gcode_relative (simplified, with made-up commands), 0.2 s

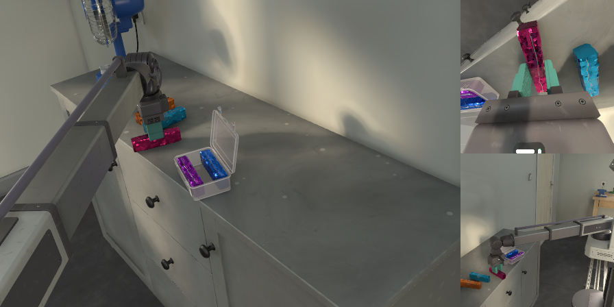R 633 618 43, 0 0 -100, 32 95 1, 27. Base. Camera 170 -412 644, 47 70 -53, 79 -61 -10

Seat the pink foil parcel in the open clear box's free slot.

G91 G1 X0.1 Y0.1 Z18.0 A0.0 B0.0 C0.0 S25.8
